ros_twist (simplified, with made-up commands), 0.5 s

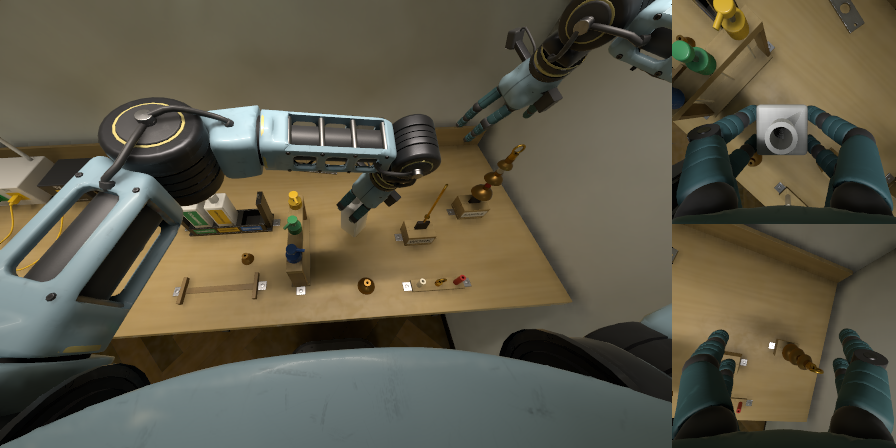R 541 -380 315, 41 -12 -90, 22 -95 23, 112, tips 19 -66 131, 19 66 131, -19 66 131, -19 -66 131. L 433 -79 183, 27 26 -93, 69 -72 0, 44, tips 19 28 130, 19 -32 131, -19 -32 131, -19 28 131. Base. Camera 123 -9 602, 53 -4 -85, -7 -100 0

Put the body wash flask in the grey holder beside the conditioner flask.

right_twist: {linear: {x: 0.000, y: 0.001, z: 0.000}, angular: {x: 0.00, y: 0.00, z: 0.00}}
right_gripper: {position: 0.112}
right_thumb: {thumb_x: 0.000, thumb_y: 0.000, thumb_z: 0.000}
right_index: {index_x: 0.000, index_y: 0.000, index_z: 0.000}
right_middle: {middle_x: 0.000, middle_y: 0.000, middle_z: 0.000}
right_ring: {ring_x: 0.000, ring_y: 0.000, ring_z: 0.000}
left_twist: {linear: {x: 0.037, y: 0.137, z: 0.147}, angular: {x: 0.00, y: 0.00, z: -1.19}}
left_gripper: {position: 0.029}
left_thumb: {thumb_x: 0.000, thumb_y: 0.000, thumb_z: 0.000}
left_index: {index_x: 0.000, index_y: 0.000, index_z: 0.000}
left_middle: {middle_x: 0.000, middle_y: 0.000, middle_z: 0.000}
left_ring: {ring_x: 0.000, ring_y: 0.000, ring_z: 0.000}
cmd_vel: {linear: {x: 0.000, y: 0.000}, angular: {z: 0.000}}
